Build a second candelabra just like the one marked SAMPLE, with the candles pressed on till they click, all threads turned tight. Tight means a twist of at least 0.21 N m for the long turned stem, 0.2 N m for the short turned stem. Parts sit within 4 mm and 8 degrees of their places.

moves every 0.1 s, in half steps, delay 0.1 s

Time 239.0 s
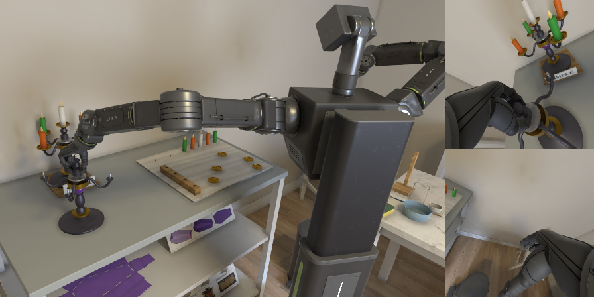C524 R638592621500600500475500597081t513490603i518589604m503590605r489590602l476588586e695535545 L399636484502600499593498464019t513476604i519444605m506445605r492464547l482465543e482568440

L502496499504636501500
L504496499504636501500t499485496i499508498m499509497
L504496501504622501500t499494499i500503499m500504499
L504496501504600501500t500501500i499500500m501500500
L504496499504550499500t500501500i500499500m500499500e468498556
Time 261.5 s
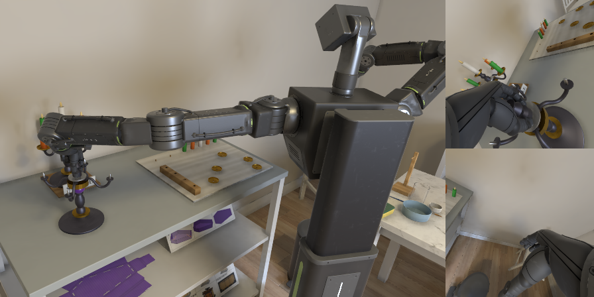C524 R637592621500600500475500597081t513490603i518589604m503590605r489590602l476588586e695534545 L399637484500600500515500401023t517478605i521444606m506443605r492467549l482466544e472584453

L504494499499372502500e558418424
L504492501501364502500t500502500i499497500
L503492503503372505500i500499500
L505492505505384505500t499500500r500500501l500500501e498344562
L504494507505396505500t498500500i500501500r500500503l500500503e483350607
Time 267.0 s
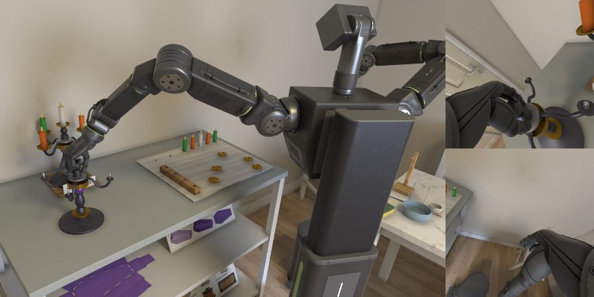C524 R638592621500600500475500597081t513490603i518589604m503590605r489590602l476588586e695534544 L399636484500600500579500562024t513479605i520443605m505443605r492466555l482467550e473550468

L502498499500504500500t500498499i500501500m500501500
L503498497500538500500t501490497i499503499m500504498r499500499l500500499
L502498499500578500500t502482495i499506498m499507497r500500497l501500498
L503498497500608500500t502480494i499508498m499508497
L503498497500622500500l501500498e530472458
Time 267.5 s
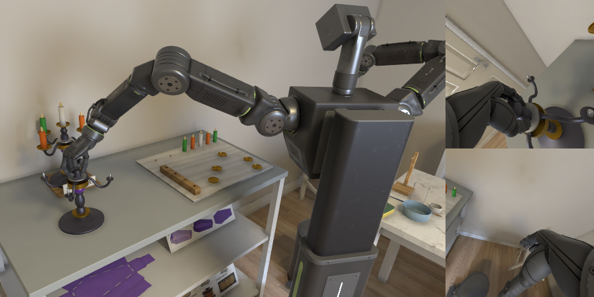C524 R638592621500600500475500597081t513490603i518589604m503590605r489590602l476588586e695534544 L399637484500600500576500565021t513477604i520445605m505444605r492466555l482467550e473550468

L503498497502622501500i499507498m500508497r500500498l500500498
L501496496502616501500r500500498l500500498
L499496496501608502500t499483495r499500498l500500498
L499496496501600502500
L501496496501600502500r500500498l500499498
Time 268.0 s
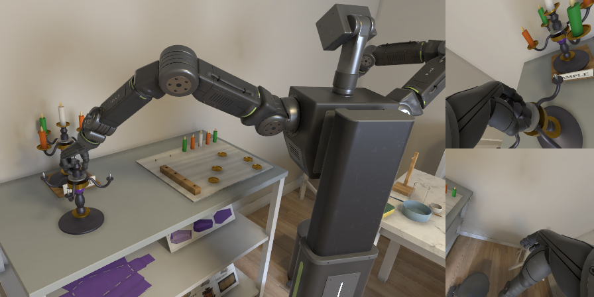C524 R638592621500600500475500597081t513490603i518589604m503590605r489590602l476588586e695534544 L399637484501600500599499486019t514476604i520445605m505445605r492466551l482467546e478549456

L501498496502612501500
L501498498502626501500
L502500501502638501500t496483494i499509497r500499499l500499498
L502500501504640501500t497488496i499507498m500506498l500500499
L502498501504624499500t499497499i500502499m500502499r499500500l500500501
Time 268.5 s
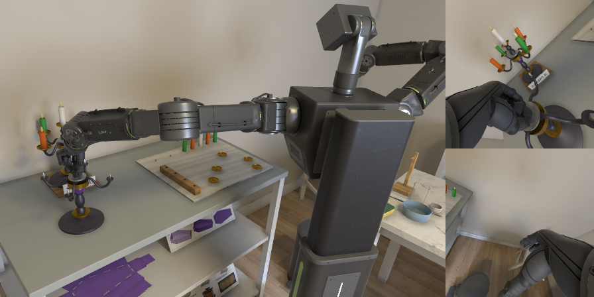C524 R638592621500600500475500597081t513490603i518589604m503590605r489590602l476588586e695534544 L399637484501600498570498429019t516475604i520444605m505445605r492466549l482466544e479576442

L502498501504594499500t501501500i500499500m500501500r500501501
L502496501502540501500t501502500i500499500m500499500l500500501
L502496501502484501500t500502500i500498500m500498500
L504496499500428500500t499502500i500497500m500497500
L505496497500390500500t499502500m500498500
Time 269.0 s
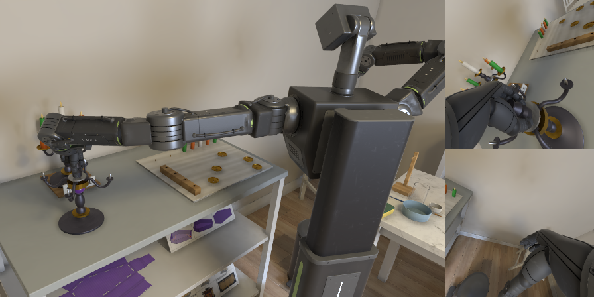C524 R637592621500600500475500597081t513490603i518589604m503590605r489590602l476588586e695534545 L399637484500600500514500401022t517478604i520443605m505444605r492467549l482466545e472584453

L505494497499370502500t499502500i500499500e554410432
L504492499501364502500t498502500r500500502l500500501
L503492503503374505500
L503492505505386505500t499501500
L504496507505398505500
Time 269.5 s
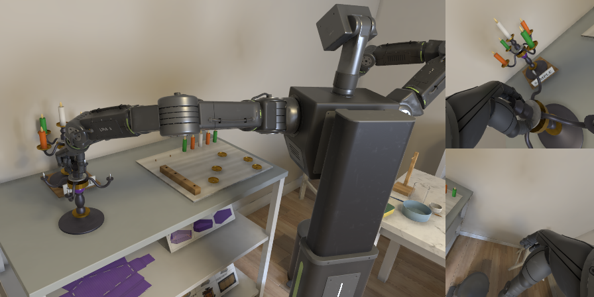C524 R638592620500600500475500597081t513490603i518589604m503590605r489590602l476588586e695534544 L399637483501600498582498443028t515481604i520440605m505441605r492467551l482466545e480567442

L504500507505402503500m500499500l500500501
L506504508504400501500t499501500r500500502l501501502
L505504503502394501500l501501502e476458603
L502500501502380501500t498500500m501499500r500499503l501501502
L501498496501374502500t499496500i500503500m501503500r500500503l500501503
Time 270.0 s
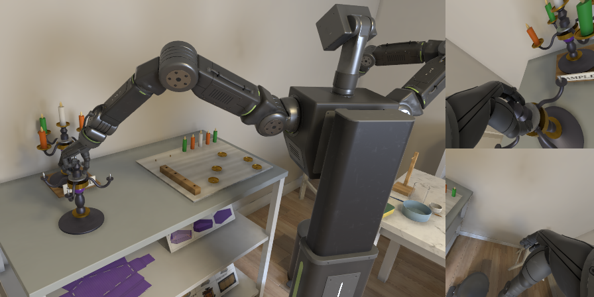C524 R638592621500600500475500597081t513490603i518589604m503590605r489590602l476588586e695534544 L399636484501600500600499508029t514481604i520440605m505440605r492467553l482467547e476545464

L501498496499384502500t499495500i500504500m500504500
L503498497499408502500
L505498497500442500500t500501500i500504500m500504500
L504498499500478500500i500504500m500499500
L502498499500516500500t501494499i499501500m500501500
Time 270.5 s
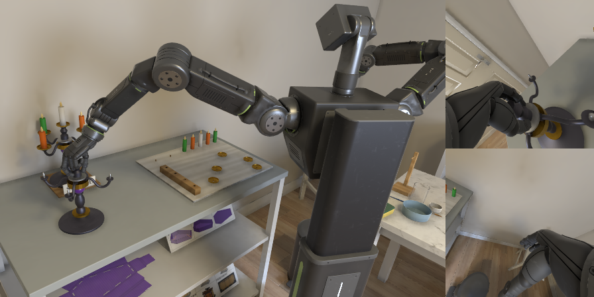C524 R638592621500600500475500597081t513490603i518589604m503590605r489590602l476588586e695534544 L399636484500600500571500570023t512479605i520444605m505444605r492467555l482468550e472549472

L502498499500550500500t501486497i499504499m500505498r500500498l500500498e513478489
L502498499500588500500t501483496i499506498m500507498l501500498
L502498499500612500500t501487496i499506498m500505498r500500497
L503498497500616500500t501486496i499507498m500506498l501499498
L503498497502608501500t501484496i499508498m500507498r500500498
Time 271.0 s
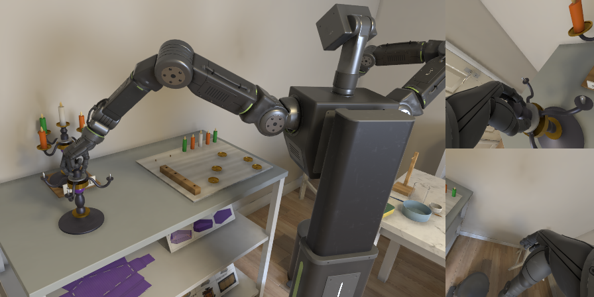C524 R638592621500600500475500597081t513490603i518589604m503590605r489590602l476588586e695534544 L399637484500600500590500543020t513477604i520445605m505445605r492467553l483468548e474546470

L501498496502598501500t501482494i499509497m500508497r500500498l500500498
L501496496499592502500t500482494i499510497r500500498l500500498
L501496496499592502500m500509497r500500498
L501498496499594502500r500500498l500500498
L501498496500608500500
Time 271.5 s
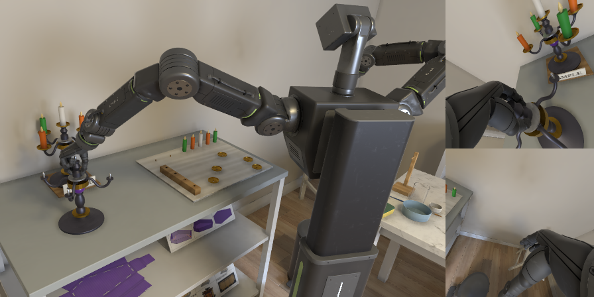C524 R638592621500600500475500597081t513490603i518589604m503590605r489590602l476588586e695534544 L399637484501600500599499483019t513477604i520445605m505445605r492467551l483467546e478551454

L502500499502622499500
L504500501502636499500t498481494m499507497r499499499l500499499
L504500501502644499500t498484495i498509498m499506498
L504498501504632501500t499494498i499504499m500503499r500500499
L504498501504610501500t501501500i500501500m501500500r501501501l500501501
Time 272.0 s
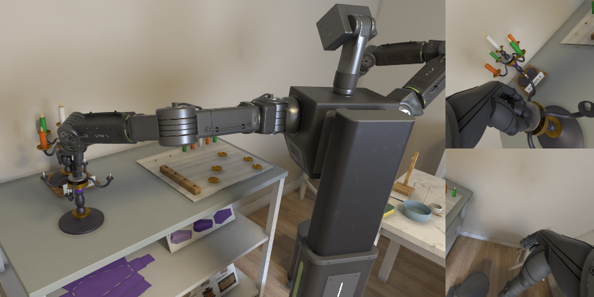C524 R638592621500600500475500597081t513490603i518589604m503590605r489590602l476588586e695534544 L399637484501600499552498415019t514476604i521444605m505445605r492466549l482466544e478578444

L504496501502574501500t501502500i500499500m501499500
Lt500502500i500498500m501498500
Lt500502500i500498500m500498500
Lt500503500i500497500m500497500
L505496497500502500500t500502500i500499500
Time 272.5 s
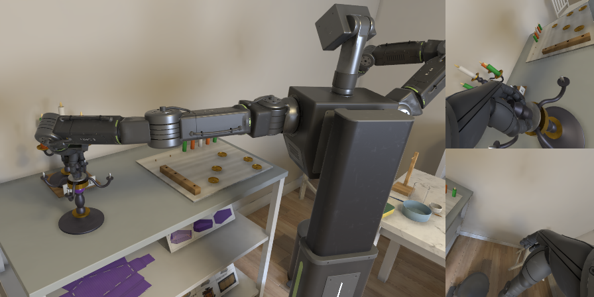C524 R637592621500600500475500597081t513490603i518589604m503590605r489590602l476588586e695534544 L399637484500600500505500400024t515479604i521442605m506443605r493467549l482467545e470584457

hold
Lt499501500m500499500r499500501l500500501
L502498499500498500500t498501500r499500503
L502500499500482500500i499500500l500500503
L502498499500460500500l500500503
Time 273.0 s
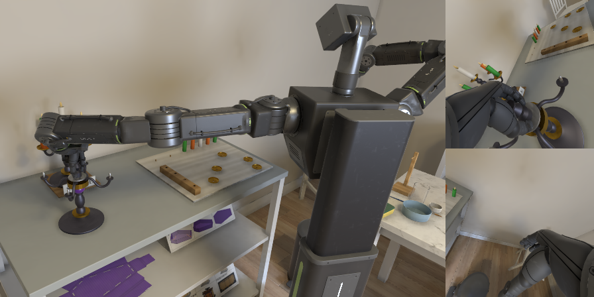C524 R638592621500600500475500597081t513490603i518589604m503590605r489590602l476588586e695534544 L399637484500600500504500400028t514481604i521441605m506441605r492467551l482467545e470584458

L503498497500424500500t499500500r500500502
L503496497500394500500e561452407
L503496497499372502500l500500501
L504494499501364502500r500500501l501500501
L504492501503370505500l501500501
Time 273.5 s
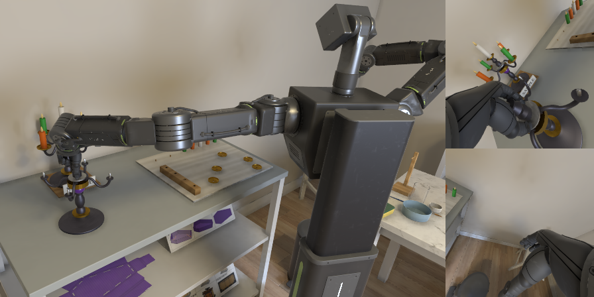C524 R638592621500600500475500597081t513490603i518589604m503590605r489590602l476588586e695534544 L399637483502600498552497414029t513482604i520440605m506440605r492467554l482467548e478579444

L505492505503384505500r500499501l500500501
L504496507503396505500l500500501e485360593
L506500508503400503500r500499501
L504502507504400501500
L505502503504396501500
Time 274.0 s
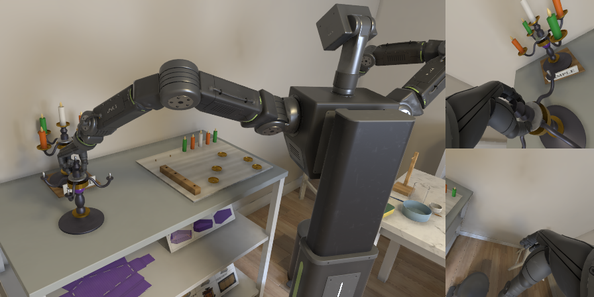C524 R638592621500600500475500597081t513490603i518589604m503590605r489590602l476588586e695534544 L399636483501600499597499477029t513482604i520440605m506440605r492466555l482467550e479552453

L502500501501384502500
L501498498501374504500t500498500i500502500m500502500
L501498498499380504500t500495500i500505500m500505500
L501498496499400502500
L505500497500432500500t500496500i500505500m500505500
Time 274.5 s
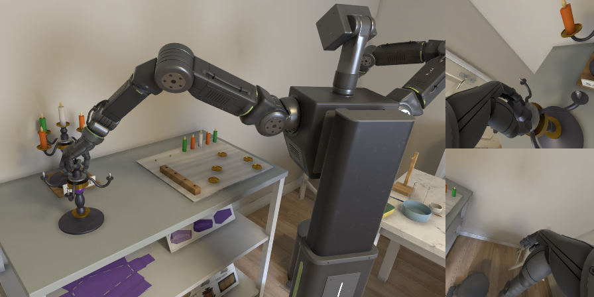C524 R638592621500600500475500597081t513490603i518589604m503590605r489590602l476588586e695534544 L399637484500600500586500551025t513480604i520442605m506442605r492466555l482467550e474549467

L505500497500466500500t500501500i500505500m499500500
L505498497500504500500t501494499i500503499m499503499
L504498499500538500500t501486496i499506498m499507497r500500498l500500498
L502498499500578500500t502480494i498508497m500510496l501500498
L502498499500608500500i498509497r500500497
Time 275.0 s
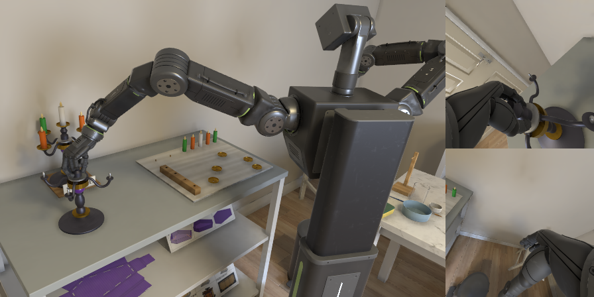C524 R638592621500600500475500597081t513490603i518589604m503590605r489590602l476588586e695534544 L399637484500600500573500568020t513478604i520446605m505444605r492466555l482467550e472551469

L503496497502622501500t500484495l501500498
L505496497502622501500t500482495r500500498
L503496497502616501500t500481494i499509497m500509497r500500498l500500498
L502496494499606502500r500500498l500500498
L501496496501600502500t499482494i499510497r500500498
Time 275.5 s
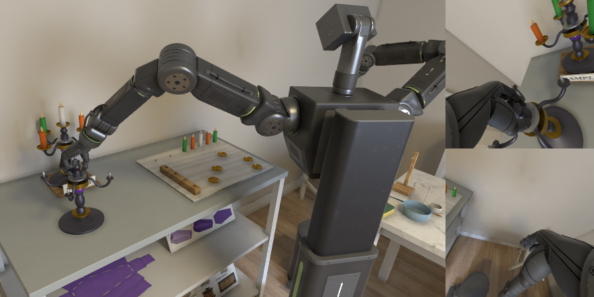C524 R638592621500600500475500597081t513490603i518589604m503590605r489590602l476588586e695534544 L399637484502600500600498500019t514476604i520446605m505445605r492466552l483467547e477548460

L501496496501600502500
L501498496502612501500r500500498l500499498
L502498499502626501500
L502500501502640499500
L502500501504642499500t497487496i499508498m499507497r500499499
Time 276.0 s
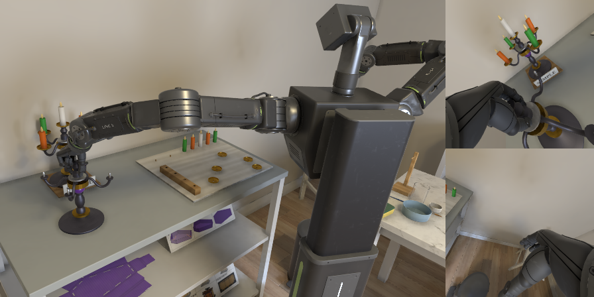C524 R638592621500600500475500597081t513490603i518589604m503590605r489590602l476588586e695534544 L399637484501600498576498436019t515476604i520445605m506445605r492466549l482466544e480570442

L502498501504626499500t499497499i500502499m500502499r500500501
L502496501504594501500t500501500i500499500m501500500r500500501l500500501
L502496501504540501500t500502500m501499500
L502496499502484501500t500502500i500498500m500498500
L505496497500428500500t499502500i500498500m500497500
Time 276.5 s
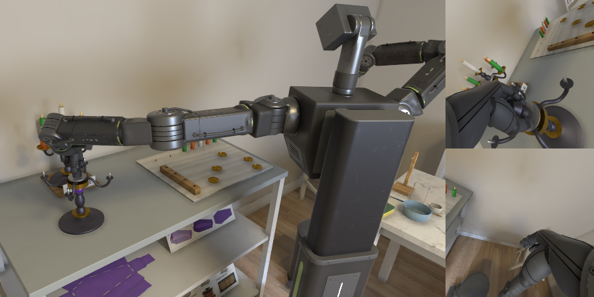C524 R638592621500600500475500597081t513490603i518589604m503590605r489590602l476588586e695534545 L398637484500600500513499401022t516478604i521443605m506444605r492466549l482466544e471584454

L505496497500390500500t499503500i500497500m500497500
L505494497500370500500i499497500e554410432
L504492499501364502500
L503492503503374505500
L505492505505386505500i500501500
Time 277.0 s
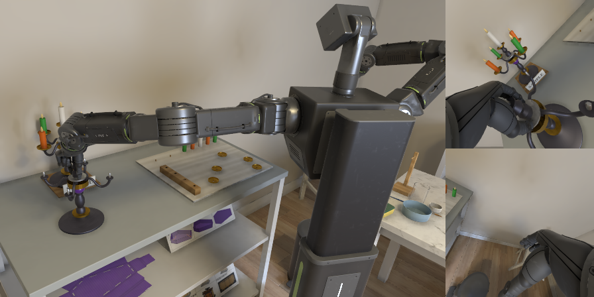C524 R638592620500600500475500597081t513490603i518589604m503590605r489590602l476588586e695534544 L398637483502600498571497429029t515481604i520439605m506440605r492466549l482466544e480573442

L506496508505398503500e480358613
L506500508505400503500t499500500m499499500r500500502l500501502e474382636
L506504508504400501500t498500500r500500503l500501503e474422626
L503504505502394501500r500501503e477460600
L502500501501380502500r500500502l500500503
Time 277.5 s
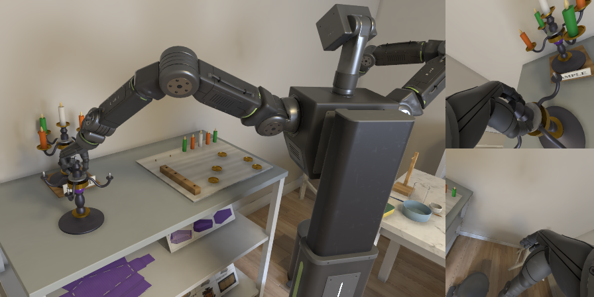C524 R638592621500600500475500597081t513490603i518589604m503590605r489590602l476588586e695534544 L399636484501600500600499494029t514482604i520440605m505440605r492466551l482467546e477547460

L501498498499374502500t499496500i500504500m500504500r499500504l500500503
L501498496499384502500t499495500i500505500m500505500
L503498497499408502500i500506500m500505500
L505498497499442502500t500498500i500506500
L505498497500476500500i499502500m500501500
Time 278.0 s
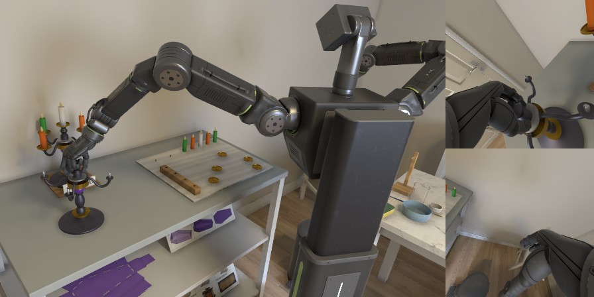C524 R638592621500600500475500597081t513490603i518589604m503590605r489590602l476588586e695534544 L399637484500600500576500564023t512479605i520444606m505443605r491467556l482467550e472549472

L502498499500514500500t502491497i499504498m500504498r500499499l501500499
L502498499500548500500t502483495i498507497m500507497r500500497l501500498
L502498499500582500500t502486496
L502498499500606500500l501500498
L503498497500616500500t502486496i499508498r500500498l501500498
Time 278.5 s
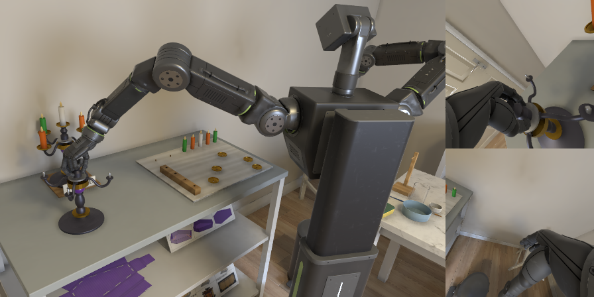C524 R638592621500600500475500597081t513490603i518589604m503590605r489590602l476588586e695534544 L399637484500600500582500558020t512477604i520445605m505445605r491467554l482467548e473548471

L503498497502616501500t501484496i499509498m500506498r500500498
L503496497502608501500t501482494i499510497m500507497r500500498l500500498
L501496496501602502500t501482494r500500498l500500498
L501496496499598502500r500500498
L501498496499602502500r500499498l500499498
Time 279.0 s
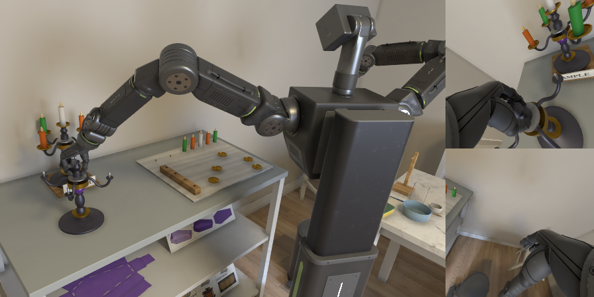C524 R638592621500600500475500597081t513490603i518589604m503590605r489590602l476588586e695534544 L399637484501600500599499487019t513477604i520445605m505445605r492467551l482467546e478548458

L502498499500610500500t499482494r500499498
L502498501502620501500
L503498503502630501500
L503498503502624501500t499491498i499506499m500503499
L504498501502608501500t501500500i500501500m500501500
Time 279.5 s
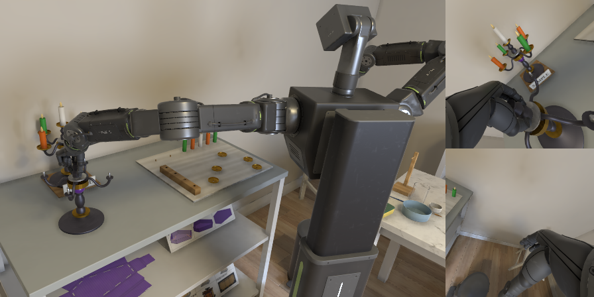C524 R638592621500600500475500597081t513490603i518589604m503590605r489590602l476588586e695534544 L399637484501600499566499425019t515476604i520445605m505446604r492466548l482466544e480575442

L504498501502580501500t501501500i500499500m500499500r500500501
Lt500501500i500498500m500499500
L504496499t500502500i500498500m500498500
Lt500502500i500497500m500497500
Lt500502500m500497500
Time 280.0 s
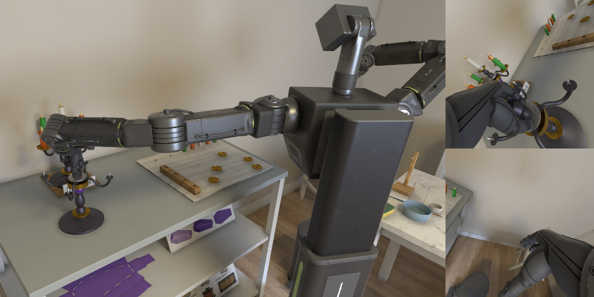C524 R637592621500600500475500597081t513490603i518589604m503590605r489590602l476588586e695534544 L399637484500600500520500402024t515479604i521442606m505444605r492466549l482466544e473584451

hold
Lt499501500r500500502l500500501
L502500499500490500500t498501500m500499500l500501504
L502498499500470500500r500499504
L503498497500440500500r500500503
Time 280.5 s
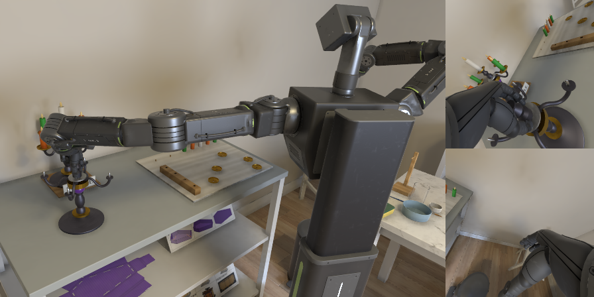C524 R638592621500600500475500597081t513490603i518589604m503590605r489590602l476588586e695534544 L399637484500600500520500402028t515481604i521440606m505441605r492466551l482466545e473583451

L504496499500408500500t499500500r500500503
L505496497500388500500l500500501e544422446
L504494499501380502500r500500502l500500501
L504494501501382502500l500500501
L503494503503390503500l501500501
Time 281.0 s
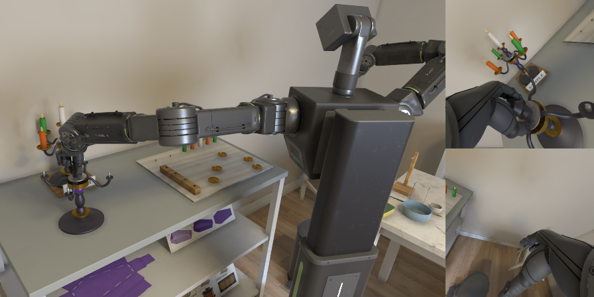C524 R638592621500600500475500597081t513490603i518589604m503590605r489590602l476588586e695534544 L399637483501600498564498423029t513481604i521440606m505440605r492466554l482467548e480574441

L503496505503398503500l501500501e479350615
L505500505503402503500
L507504506504402501500l500500501e473404646
L507504506504400501500
L503502503501390502500
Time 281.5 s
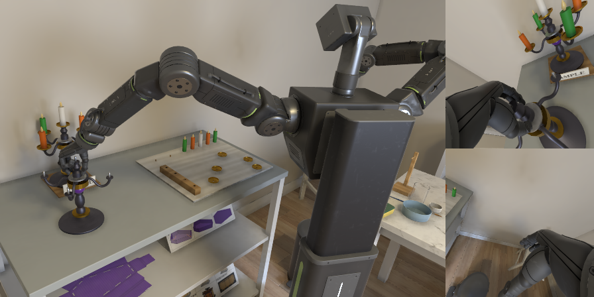C524 R638592621500600500475500597081t513490603i518589604m503590605r489590602l476588586e695534544 L399636484501600499600499491029t513481604i521440606m505440605r492466556l482467550e477547461

L501500498499378502500t500499500i499503499
L501498496499384502500t500495500i499507499m500504500
L501498496499400502500i500506500
L505498497499430502500m500504500
Lt500501500i500498500m500504500
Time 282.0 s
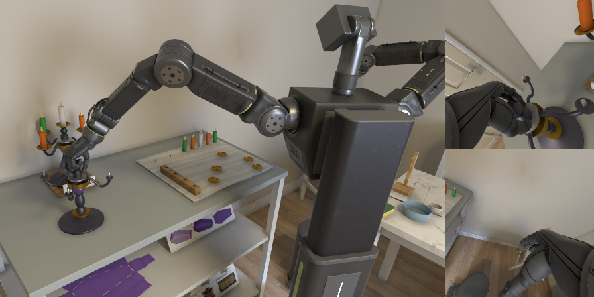C524 R638592621500600500475500597081t513490603i518589604m503590605r489590602l476588586e695534544 L399637484500600500579500561023t513479604i520444605m505443605r492466556l482467550e473547473

L505498497500498500500t500495499i499502499m500502499
L502498499500532500500t501488497i499507498m500505498r500500498l500500498
L502498499500570500500t502481494i499510497m499508496
L502498499500604500500t501483495m499507497l501500498e525468468
L503498497500612500500t500493498i499503499m500503499r500500501l501500500
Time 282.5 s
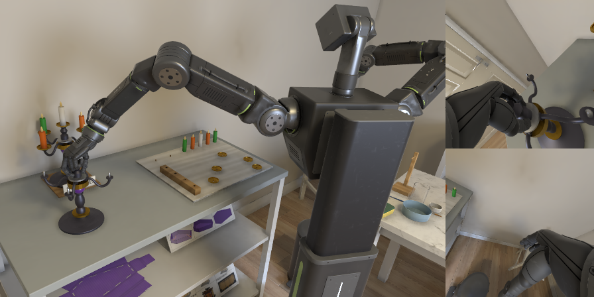C524 R638592621500600500475500597081t513490603i518589604m503590605r489590602l476588586e695534544 L399637484500600500578500562019t513477604i520446605m505445604r492466554l482467549e473547473

L503496497500602500500t499501500i500498500m501499500l500500501
L503496497502556501500t499502500i500497500m501498500
L502496499502504501500t499503500i500497500m500497500
L502498499500446500500m500497500l500500501
L502498501500404500500t499500500i500500501m500500501
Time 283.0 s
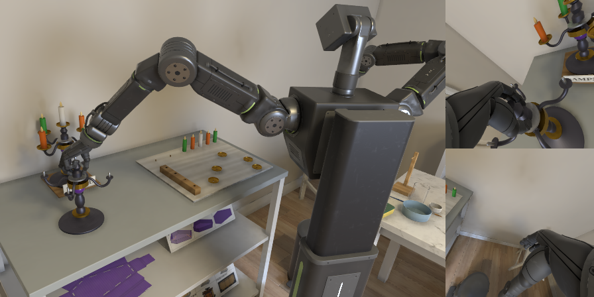C524 R638592621500600500475500597081t513490603i518589604m503590605r489590602l476588586e695534544 L399637484500600500599500514024t513480604i520443605m506443604r492466555l482467549e476544467

L502500499500390500500i500504500m500504500
L502498499499398502500m500504500
L504500499500428500500i500506500m500505500
Lt500495499i499502499m500502499
L504498499500498500500t501488497i499505498m500504498r500500498l500500498e500498508
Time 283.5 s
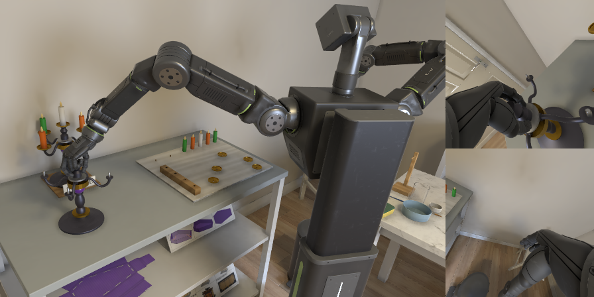C524 R638592621500600500475500597081t513490603i518589604m503590605r489590602l476588586e695534544 L399637484500600500573500568023t512480604i521445605m505444605r492466555l482467550e472548473

L504498499500532500500t502481495i498508497m499507497l501500498
L502496499500570500500t502482495i498509497m499508497r500500497
L502496499500602500500t502484496l501500499
L503496497500612500500t500493498i500504499m500503499r500500499
L503496497499602502500t500501500i501500500m501499500r500500501l499500501
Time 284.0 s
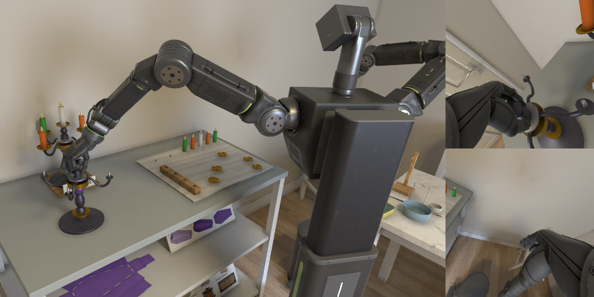C524 R638592621500600500475500597081t513490603i518589604m503590605r489590602l476588586e695534544 L399637484500600500586500550019t513477604i519445605m505445604r492466552l483467548e474546472

L503496497499572502500t499501500i501499500m501498500
L502496499501542502500t499502500i500498500m501497500
hold
Li500499500m500498500
Lm500499500
